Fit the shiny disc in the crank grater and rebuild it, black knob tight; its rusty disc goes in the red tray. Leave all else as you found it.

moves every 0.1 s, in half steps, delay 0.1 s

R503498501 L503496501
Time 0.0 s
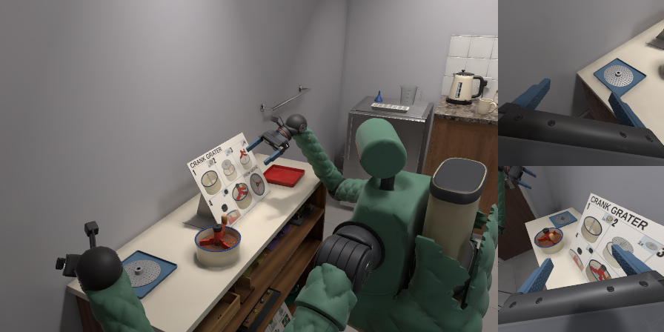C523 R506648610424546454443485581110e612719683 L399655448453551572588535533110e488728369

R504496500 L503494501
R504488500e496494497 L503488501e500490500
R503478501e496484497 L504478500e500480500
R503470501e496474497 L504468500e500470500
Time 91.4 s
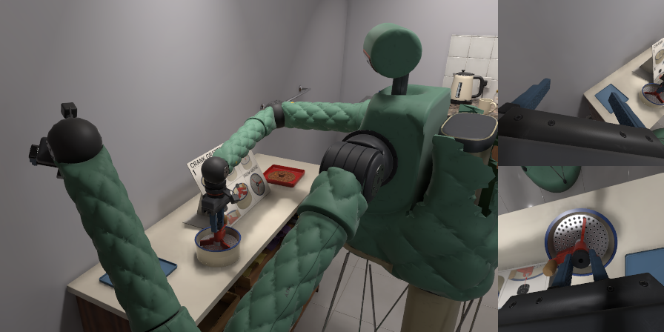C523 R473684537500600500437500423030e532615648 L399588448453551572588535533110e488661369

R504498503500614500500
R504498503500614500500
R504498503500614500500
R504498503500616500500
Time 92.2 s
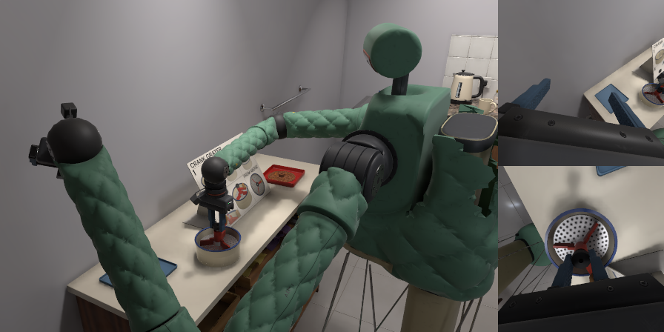C523 R473685537500600500429500571030e535628648 L399588448453551572588535533110e488661369

R504498503500612500500
R504498503500614500500
R504498503500616500500
R504498503500616500500
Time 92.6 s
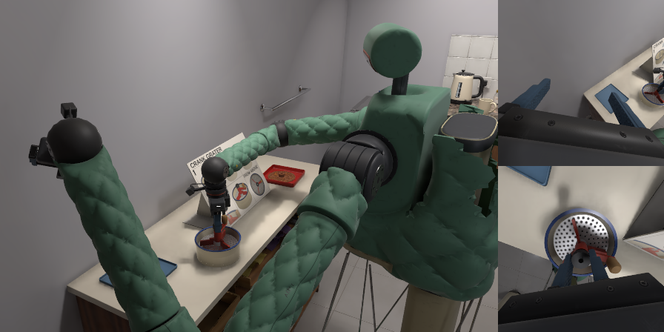C523 R473685537500600500504500600030e537637646 L399588448453551572588535533110e488661369

R504498503500614500500
R504498503500616500500
R504498503500614500500
R504498503500616500500
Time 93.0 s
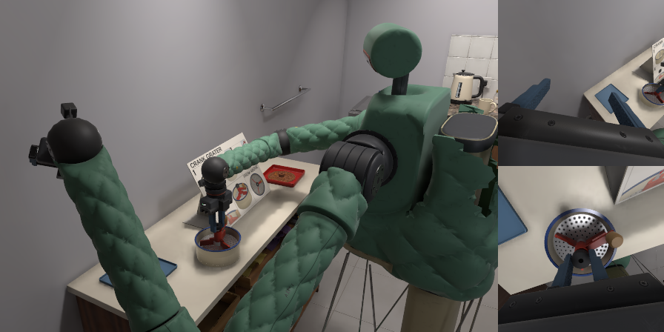C523 R473685537500600500577500563030e539646644 L399588448453551572588535533110e488661369

R504498503500612500500
R504498503500614500500
R504498503500606500510
R504498503500568500503
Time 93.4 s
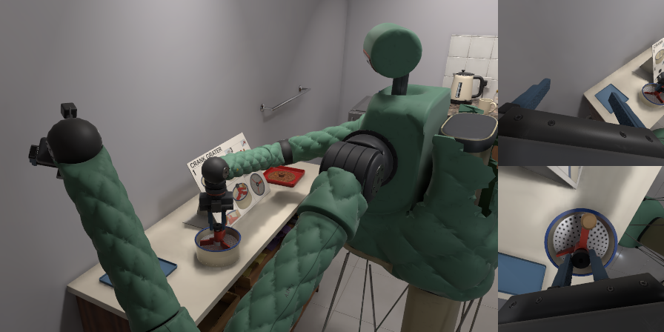C523 R473685537500600500599500487030e542657640 L399588448453551572588535533110e488661369

hold
hold
hold
R501496497
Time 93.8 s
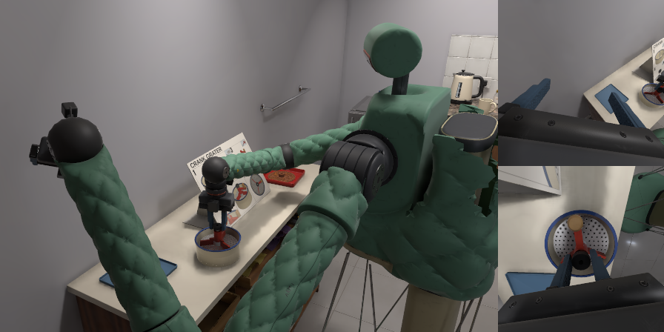C523 R473685538500600500597500477033e542658640 L399588449453551572588535533110e488661369

hold
hold
hold
hold
R503498501500454500506
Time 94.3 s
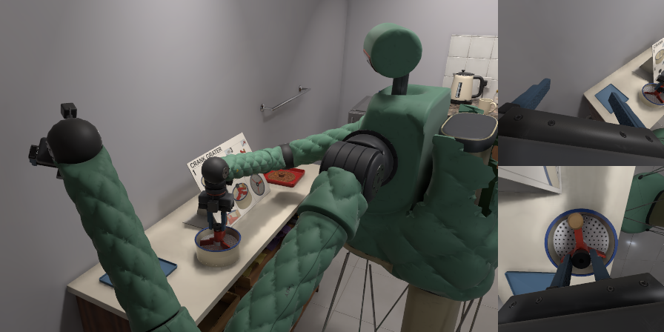C523 R473685537500600500597500478033e542658639 L399588448453551572588535533110e488661369

R503498501500408500500
R503496501500386500500
R504496498500388500500
R504496498500388500500
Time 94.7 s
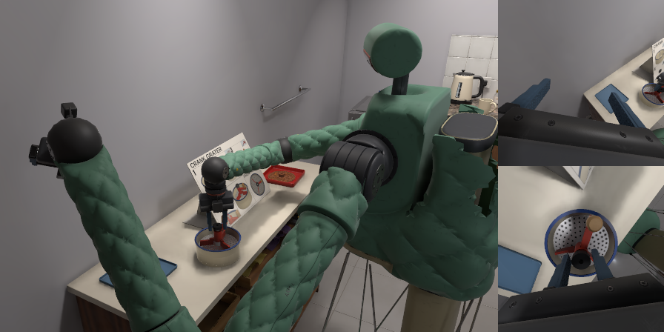C523 R473685537500600500592500540039e539648643 L399588448453551572588535533110e488661369

R503496501500386500500
R503496501500386500500
R503496501500386500500
R504496500498386501500
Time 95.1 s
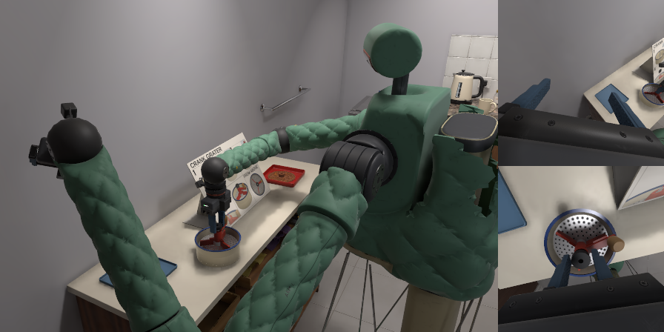C523 R473685537500600501532499595039e537638646 L399588448453551572588535533110e488661369

R503498501498388501500
R503498501500388500500
R503496501500386500500
R503496501500386500500
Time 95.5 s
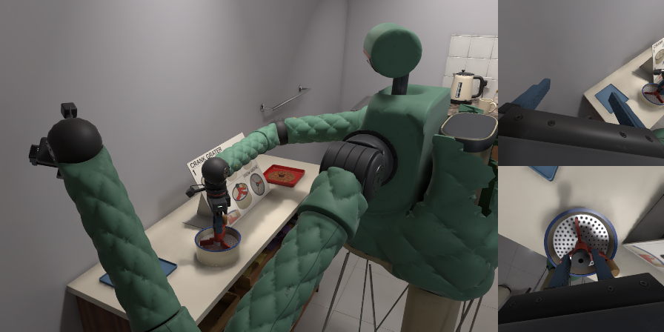C523 R473685537500600500453500588039e535630647 L399588448453551572588535533110e488661369

R503496501500386500500
R503496501500386500500
R503498501500388500500
R503496501500386500500
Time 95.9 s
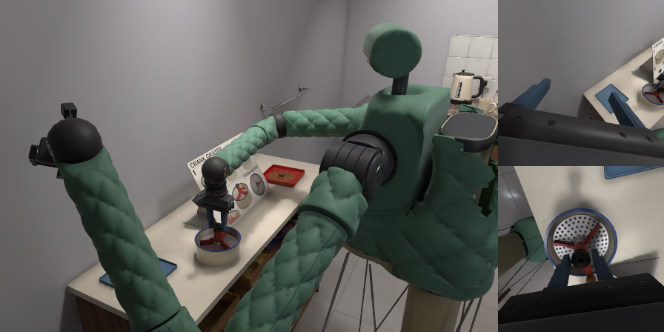C523 R473685537500600501403500525039e534622648 L399588448453551572588535533110e488661369

R504498500499384498500
R502496499500386500500
R502498499500386500500
R503496501500388500500
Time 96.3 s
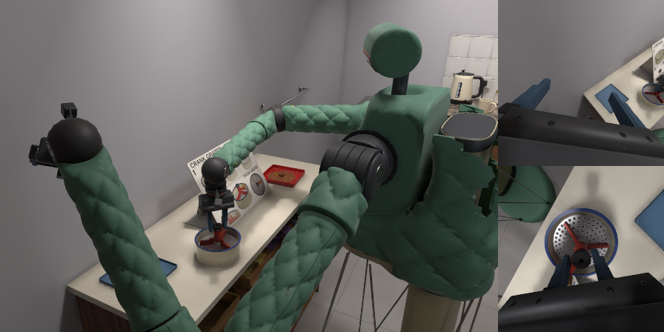C523 R473685537500600500416500445039e532616648 L399588448453551572588535533110e488661369

R503496501500386500500
R504496500500386500500
R503496501500388500500
R503496501500386500500
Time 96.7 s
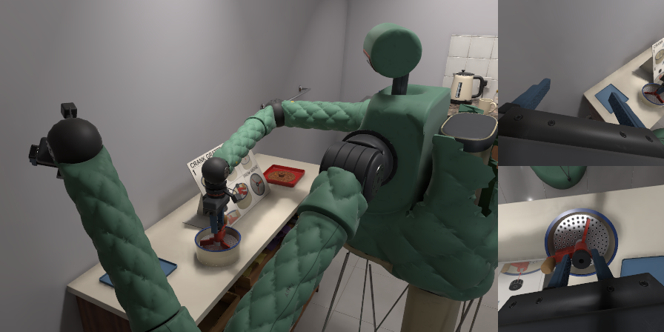C523 R473685537500600500485500401039e532611648 L399588448453551572588535533110e488661369

R503498501500388500500
R502498499500388500500
R502496499500394500488
R504496500500432500500
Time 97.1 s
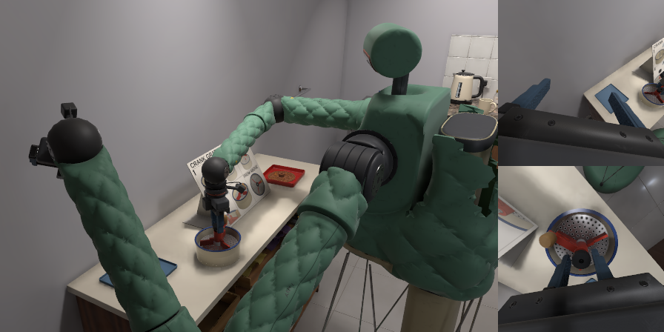C523 R473685537500600500562500422039e531607648 L399588448453551572588535533110e488661369

R503498501500480500481
R503498501500542500500
R503498501500588500500
R503498501500610500500
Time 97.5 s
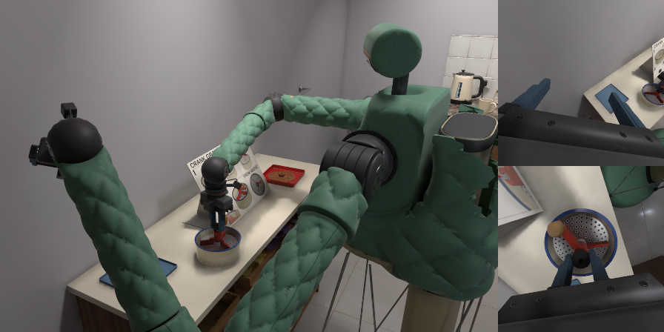C523 R473685537500600500561500421030e531608648 L399588448453551572588535533110e488661369

R503498501500614500500
R503498501500614500500
R503498501502614499500
R503498501502612499500
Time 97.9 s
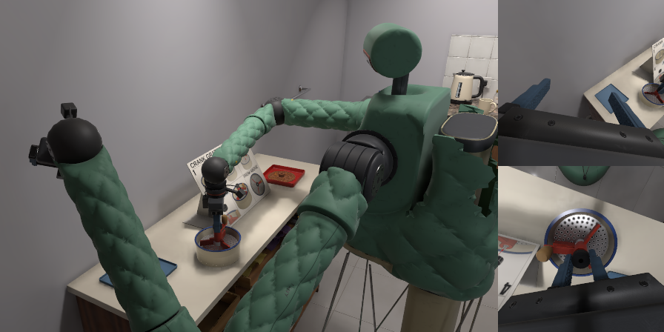C523 R473685537500600500483500401030e532613648 L399588448453551572588535533110e488661369

R503498501500614500500
R503498501500612500500
R503498501502612499500
R503498501500612500500
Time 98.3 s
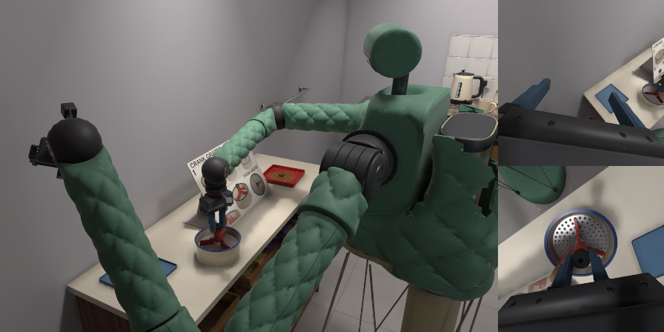C523 R473685537500600500416500446030e533618648 L399588448453551572588535533110e488661369

R503498501500614500500
R503498501500614500500
R503498501500614500500
R503498501500616500500
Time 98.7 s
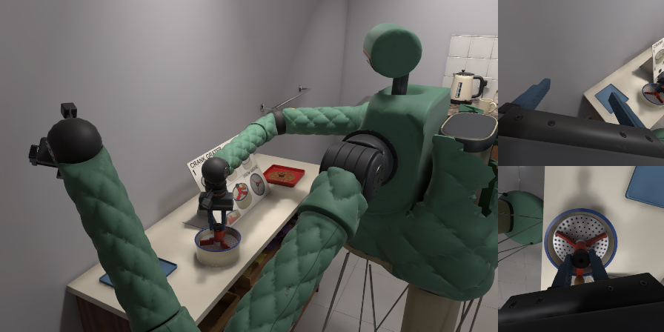C523 R473685537500600500403500525030e534624648 L399588448453551572588535533110e488661369

R503498501500616500500
R503498501500614500500
R503498501498614501500
R503498501498614501500
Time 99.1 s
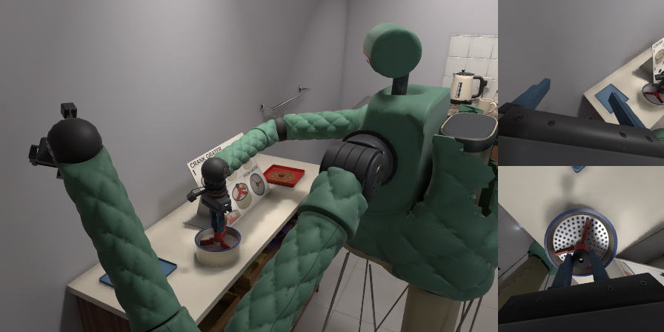C523 R473685537500600501454500589030e536632647 L399588448453551572588535533110e488661369

R503498501500614500500
R503498501500612500500
R503498501501612502500
R503498501501612502500
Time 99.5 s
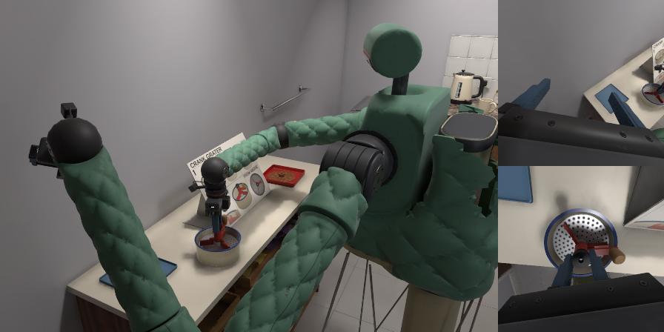C523 R473685537500600500536500593030e537640645 L399588448453551572588535533110e488661369

R503498501500612500500
R503498501500614500500e509556478
R503498501501616502500
R503498501501612502500
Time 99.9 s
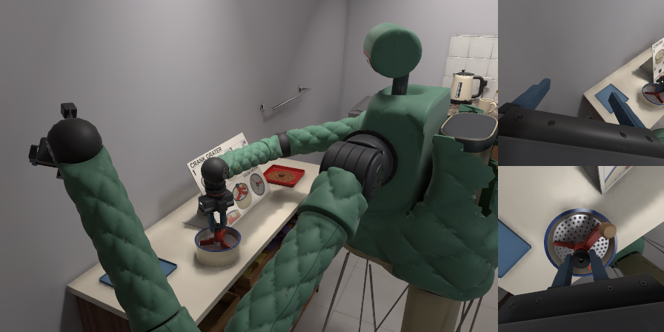C523 R473685537500600500593500538030e540651642 L399588448453551572588535533110e488661369

R503498501500608500510
R503498501501568502503
R503498501501524502500
hold
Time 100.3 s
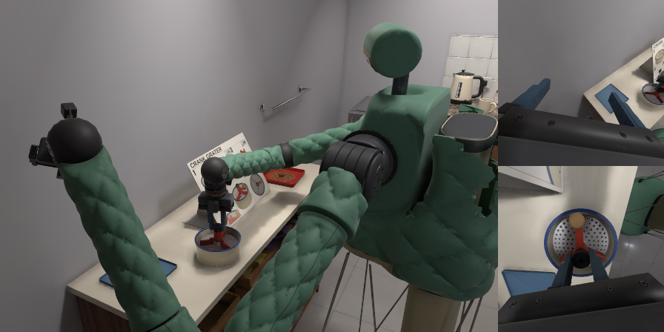C523 R473685537500600501597500477037e542657639 L399588448453551572588535533110e488661369

hold
hold
hold
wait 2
R504498500500454500506
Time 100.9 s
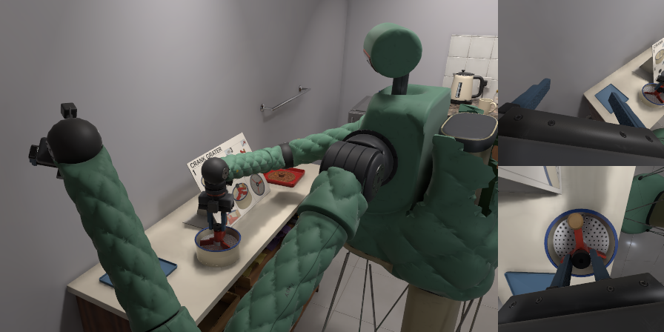C523 R473685537500600500597500478033e542657639 L399588448453551572588535533110e488661369

R503498501500408500500
R503496501500386500500
R503496501500388500500
R503496501500388500500
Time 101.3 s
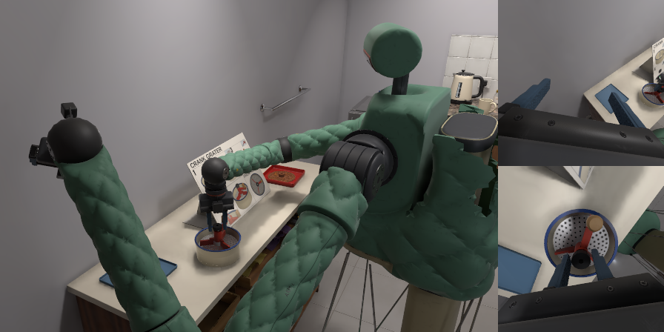C523 R473685537500600501592500540039e539647643 L399588448453551572588535533110e488661369

R503496501500386500500
R504496498499386498500
R502496499499388498500
R503496501500386500500
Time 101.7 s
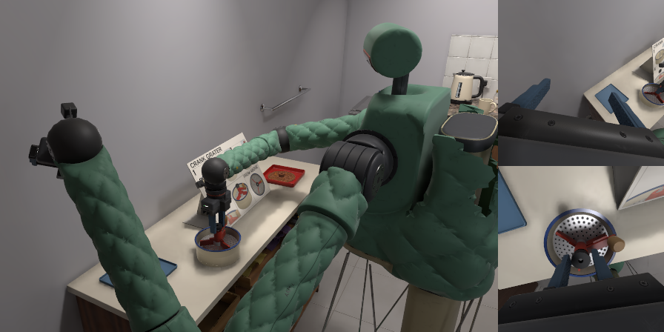C523 R473685537500600501532499595039e536637646 L399588448453551572588535533110e488661369

R503496501498388501500
R503496501498386501500
R503498501500386500500
R503498501500388500500
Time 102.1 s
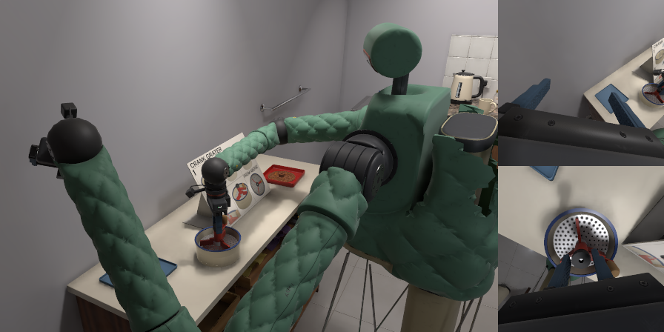C523 R473685537500600500452500588039e535629647 L399588448453551572588535533110e488661369

R503496501500388500500
R503496501500388500500
R503496501500386500500
R503496501499386498500
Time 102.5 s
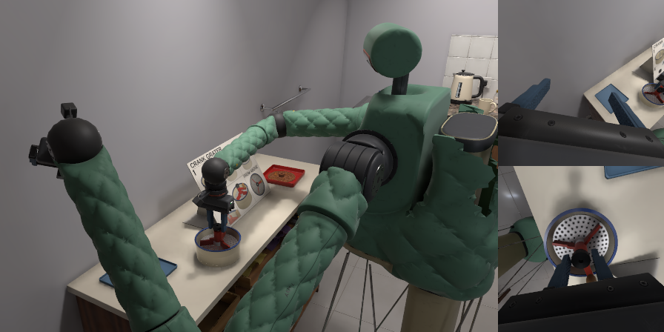C523 R473685537500600500403499524039e534622648 L399588448453551572588535533110e488661369

R504498500499388498500
R502496499500388500500
R504498500500386500500
R503496501500386500500
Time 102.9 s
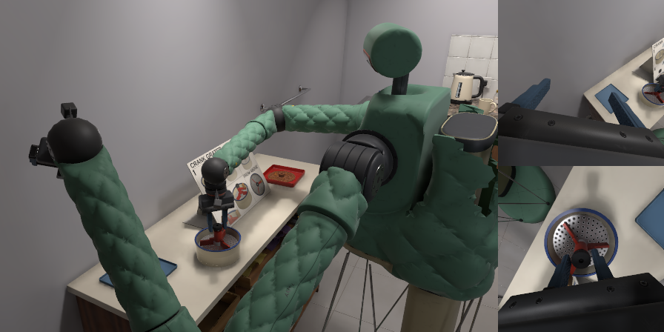C523 R473685537500600500417500445039e532616648 L399588448453551572588535533110e488661369

R503496501500386500500
R503496501500384500500
R502496499500388500500
R502498499500390500500
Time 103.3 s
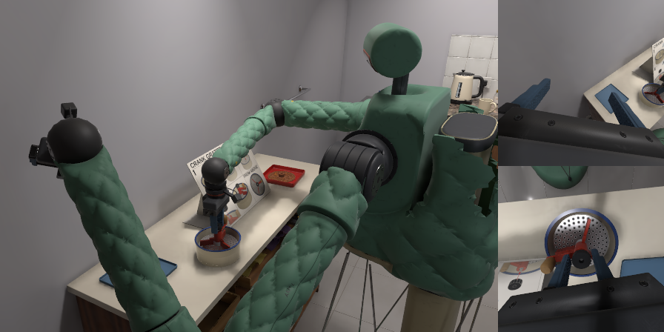C523 R473685537500600500484500401039e531611648 L399588448453551572588535533110e488661369

R504498500500386500500
R503496501500386500500
R503496501500394500488
R503498501500430500500
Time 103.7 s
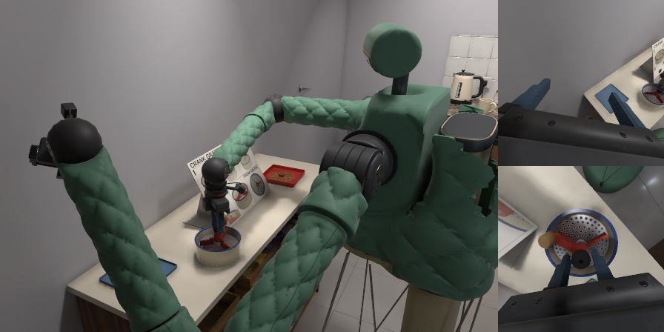C523 R473685537500600500562500422039e531606647 L399588448453551572588535533110e488661369

R503498501500480500481
R503498501500542500500
R503498501500588500500
R503498501500610500500
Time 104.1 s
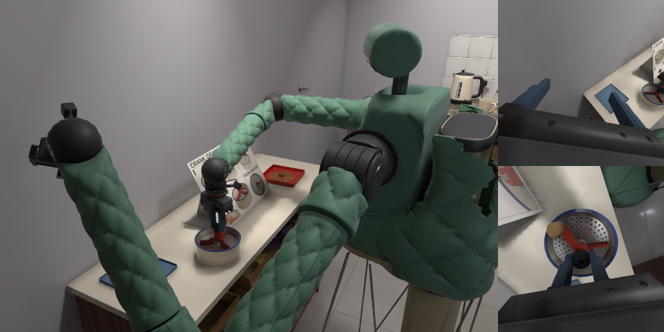C523 R473685537500600500561500421030e531608648 L399588448453551572588535533110e488661369

R503498501500614500500
R503498501500614500500
R503498501500616500500
R503498501500612500500
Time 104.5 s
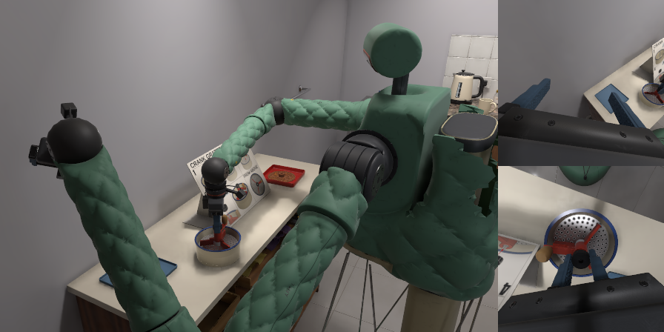C523 R473685537500600500483500401030e532612648 L399588448453551572588535533110e488661369

R503498501500612500500
R503498501500614500500
R503498501500614500500
R503498501500614500500
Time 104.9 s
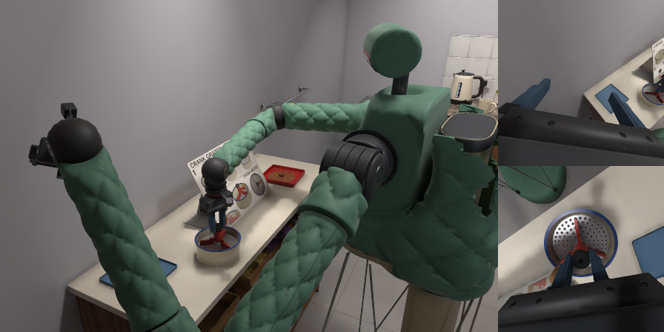C523 R473685537500600500416500446030e533618648 L399588448453551572588535533110e488661369

R503498501500614500500
R503498501500612500500
R503498501500614500500
R503498501500616500500
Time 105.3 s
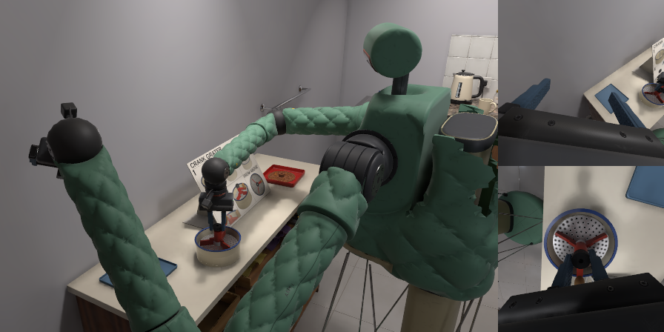C523 R473685537500600500403499526030e534624648 L399588448453551572588535533110e488661369

R503498501500614500500
R503498501500612500500
R503498501500614500500
R504498500498614501500
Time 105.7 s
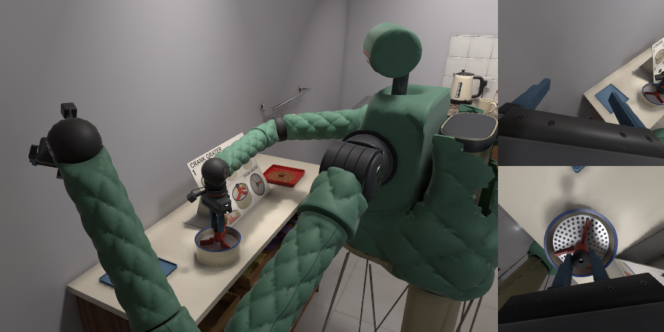C523 R473685537500600501454499589030e535632647 L399588448453551572588535533110e488661369

R504498500498614501500
R504498500498612501500
R504498500498612501500
R504498500498612501500
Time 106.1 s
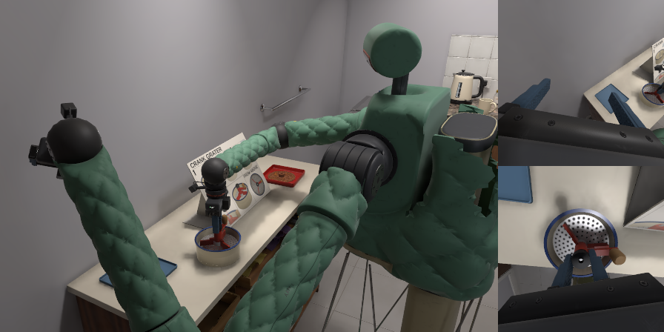C523 R473685537500600501534499594030e537640645 L399588448453551572588535533110e488661369

R504498500498616501500
R504498500498614501500
R504498500498612501500
R504498500499614503500
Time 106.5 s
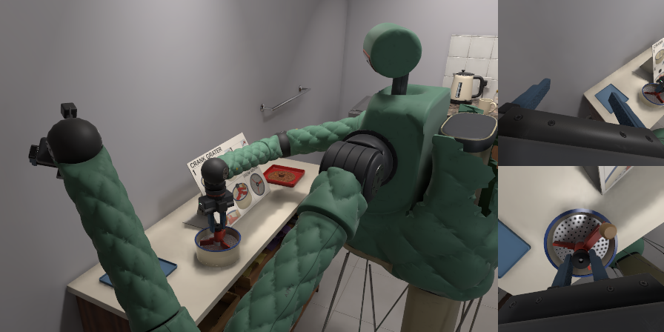C523 R473685537501600500593499537030e540650642 L399588448453551572588535533110e488661369

R503498501501606502510
R503498501501566502503
hold
R504498498
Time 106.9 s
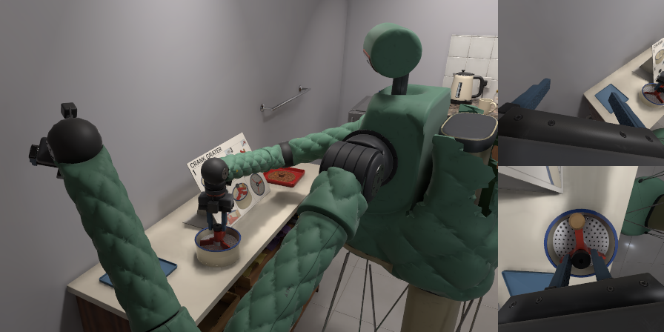C523 R473685538500600501597500477040e542657640 L399588448453551572588535533110e488661369

hold
hold
hold
hold
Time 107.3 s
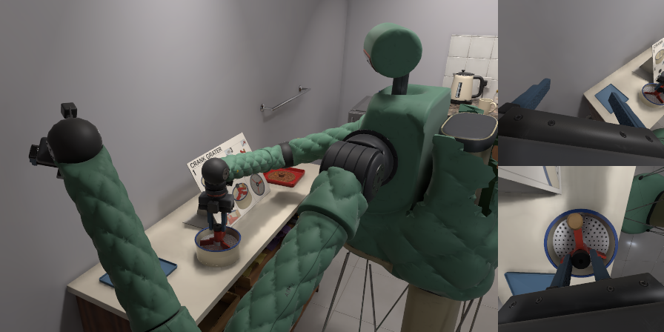C523 R473685537500600501597500478033e541657640 L399588448453551572588535533110e488661369

hold
R503496501500454500506
R503496501500408500500
R503496501500386500500
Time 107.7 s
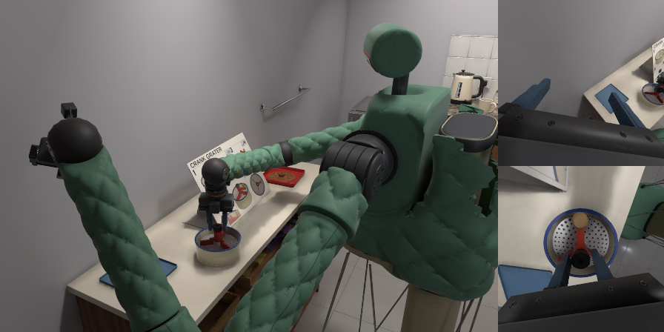C523 R473685537500600501599500511039e540652642 L399588448453551572588535533110e488661369

R503498501499388498500
R503496501499386498500
R503496501498388501500
R503496501498388501500
